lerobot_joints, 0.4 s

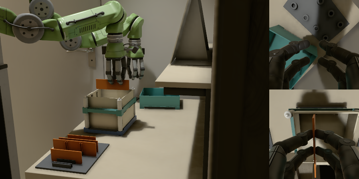R joints -37 -3 60 46 134 129 -97, 448 85 179, 1 1 -100, -4 -100 -1, 0, tips 18 -6 145, 18 7 146, -18 7 146, -18 -6 146. L joints 30 2 25 80 127 138 44, 443 410 128, 0 0 -100, -60 80 0, 15, tips 19 16 147, 18 -15 146, -18 -15 146, -18 15 146. Torso joints 815. Base. Camera 794 -1053 447, -23 94 -25, 97 23 -2
{"right_j1.pos": -37.3, "right_j2.pos": -2.7, "right_j3.pos": 60.1, "right_j4.pos": 46.5, "right_j5.pos": 133.9, "right_j6.pos": 129.1, "right_j7.pos": -96.8, "right_grip.pos": 0, "right_thumb_x.pos": 18.4, "right_thumb_y.pos": -5.8, "right_thumb_z.pos": 145.3, "right_index_x.pos": 18.4, "right_index_y.pos": 6.5, "right_index_z.pos": 145.7, "right_middle_x.pos": -18.4, "right_middle_y.pos": 6.8, "right_middle_z.pos": 145.6, "right_ring_x.pos": -18.4, "right_ring_y.pos": -5.5, "right_ring_z.pos": 146.0, "left_j1.pos": 30.4, "left_j2.pos": 2.4, "left_j3.pos": 25.3, "left_j4.pos": 80.2, "left_j5.pos": 127.4, "left_j6.pos": 138.2, "left_j7.pos": 44.0, "left_grip.pos": 12, "left_thumb_x.pos": 18.6, "left_thumb_y.pos": 15.8, "left_thumb_z.pos": 146.7, "left_index_x.pos": 18.4, "left_index_y.pos": -15.1, "left_index_z.pos": 146.2, "left_middle_x.pos": -18.4, "left_middle_y.pos": -15.3, "left_middle_z.pos": 146.4, "left_ring_x.pos": -18.4, "left_ring_y.pos": 15.4, "left_ring_z.pos": 146.3, "t1.pos": 815.1, "forward.pos": 0.0, "left.pos": 0.0, "turn_left.pos": 0.0}

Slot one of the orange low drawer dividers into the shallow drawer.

{"right_j1.pos": -36.6, "right_j2.pos": -4.0, "right_j3.pos": 59.3, "right_j4.pos": 48.7, "right_j5.pos": 136.0, "right_j6.pos": 127.5, "right_j7.pos": -94.7, "right_grip.pos": 0, "right_thumb_x.pos": 18.4, "right_thumb_y.pos": 18.2, "right_thumb_z.pos": 130.1, "right_index_x.pos": 18.4, "right_index_y.pos": -29.5, "right_index_z.pos": 121.7, "right_middle_x.pos": -18.4, "right_middle_y.pos": -28.5, "right_middle_z.pos": 121.3, "right_ring_x.pos": -18.4, "right_ring_y.pos": 30.5, "right_ring_z.pos": 119.8, "left_j1.pos": 30.4, "left_j2.pos": 2.4, "left_j3.pos": 25.3, "left_j4.pos": 80.2, "left_j5.pos": 127.4, "left_j6.pos": 138.2, "left_j7.pos": 44.0, "left_grip.pos": 12, "left_thumb_x.pos": 18.5, "left_thumb_y.pos": 15.9, "left_thumb_z.pos": 146.2, "left_index_x.pos": 18.4, "left_index_y.pos": -14.7, "left_index_z.pos": 146.4, "left_middle_x.pos": -18.4, "left_middle_y.pos": -15.6, "left_middle_z.pos": 146.5, "left_ring_x.pos": -18.4, "left_ring_y.pos": 15.7, "left_ring_z.pos": 146.4, "t1.pos": 815.1, "forward.pos": 0.0, "left.pos": 0.0, "turn_left.pos": 0.0}
